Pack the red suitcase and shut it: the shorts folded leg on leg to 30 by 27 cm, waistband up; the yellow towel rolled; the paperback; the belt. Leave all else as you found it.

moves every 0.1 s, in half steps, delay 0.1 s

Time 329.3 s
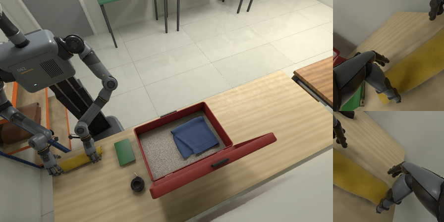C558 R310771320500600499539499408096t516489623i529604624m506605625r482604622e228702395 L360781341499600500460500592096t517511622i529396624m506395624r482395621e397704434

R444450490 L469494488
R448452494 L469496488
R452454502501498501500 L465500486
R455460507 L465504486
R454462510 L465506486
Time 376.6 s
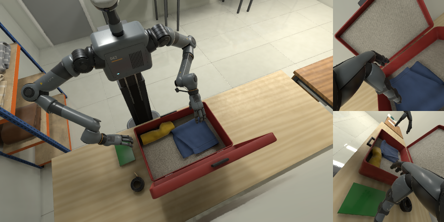C558 R417751345503600501599497516096t517472612i531622613m506626612r480624610e326663383 L537725384506599484467517593096t517513622i529395624m506393624r482393621e533685504

R493546507499482501500t500510506i500497502m500496502
R493548504499482501500t500513507i500493503m500495502
R493552504500482503500t500496499i500502499m500501500r500499501
R494552503500482503500t500496499i500501499m500501500
R497546503500484503500t500490495i500504499m500501500
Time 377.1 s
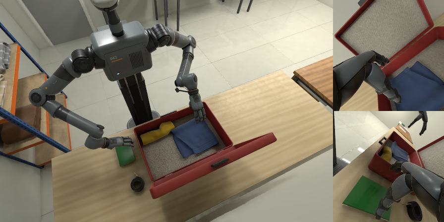C558 R415765347501600500594499533096t517476616i531621613m506624613r480623611e331673382 L537725384506599484467517593096t517513622i529395624m506393624r482393621e533685504

R499536501499486501500t500498499i500501500
R499524501t500505503i500497502m500498501
R499510501500496500500t500497499i500500501m500500501
Ri500501500
hold
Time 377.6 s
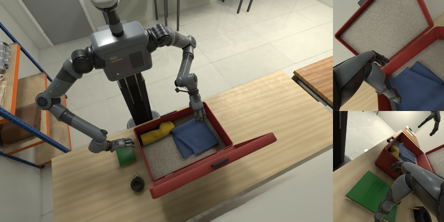C558 R415770347500600500592500540096t517472615i531622614m506623614r480623611e334676381 L537725384506599484467517593096t517513622i529395624m506393624r482393621e533685504

hold
R500514497500502500500t500500501i500499501m500499501r500499501
R500528497t500502501i500498501m500499500r500498501
R500534497499502501500t500504503i500496502m500498501r500498501
R500534497499504501500t500500499m500497502r500498502
